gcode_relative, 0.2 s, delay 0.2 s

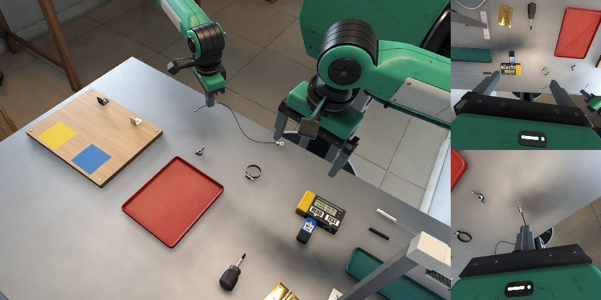R 433 -225 84, -7 4 -100, -40 -92 -1, 0. L 566 128 291, 0 0 -100, 0 -100 0, 110. Base. Camera 964 237 750, -50 -37 -78, -66 75 7

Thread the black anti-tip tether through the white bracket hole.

T1 G91 G1 X21.6 Y-38.9 Z-1.8 A0.6 B2.5 C7.1 S0.0
T2 G91 G1 X-0.1 Y-0.4 Z0.1
